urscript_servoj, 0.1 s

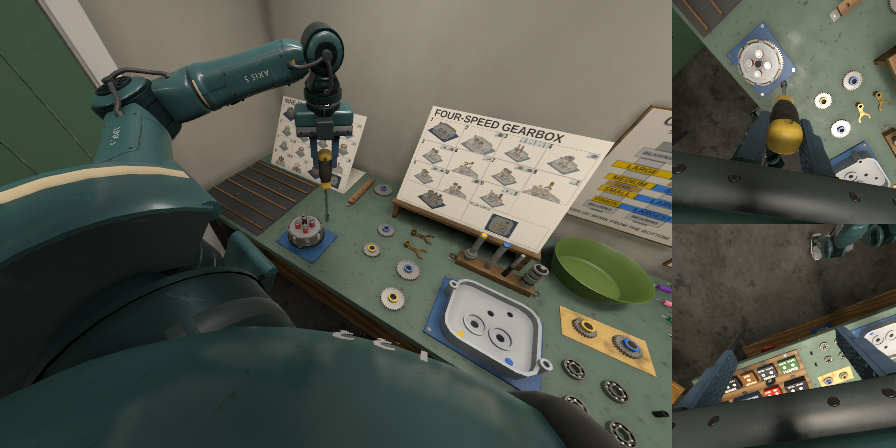R joints 119 -11 64 118 49 101 62, 190 -453 447, 0 0 -100, 0 100 0, 110. L joints 103 77 -88 109 -86 102 81, 402 394 309, 3 5 -100, 76 -65 -1, 31. Torso joints 499. Base. Head 44 46. Camera 87 56 582, 50 48 -72, 69 -72 0
servoj([2.0823, -0.1925, 1.1173, 2.0612, 0.8572, 1.7557, 1.0836]) # right
rq_move(0) # right
servoj([1.7893, 1.3386, -1.5354, 1.8973, -1.5016, 1.7876, 1.4187]) # left
rq_move(182) # left
set_torso([0.499])
set_base([0.000, 0.000, 0.0000])
set_head([0.7673, 0.8062])

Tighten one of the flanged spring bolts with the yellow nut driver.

servoj([1.7835, 1.3399, -1.5243, 1.8747, -1.4951, 1.8117, 1.6743]) # left
rq_move(205) # left
